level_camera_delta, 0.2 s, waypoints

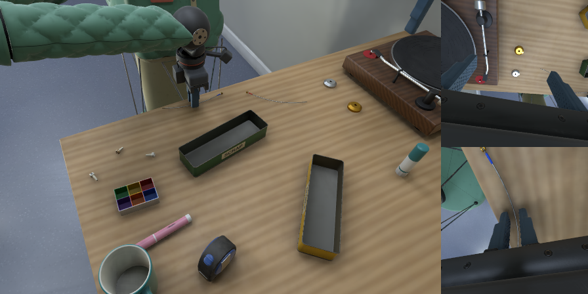R -54 559 615, 0 100 0, 38 0 -93, 16. L 442 299 576, 0 100 0, -94 0 -33, 110. Camera 576, 3 78 63, 100 -3 0

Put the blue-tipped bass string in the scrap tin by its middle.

R499507500500500500500 L500500501500500500500
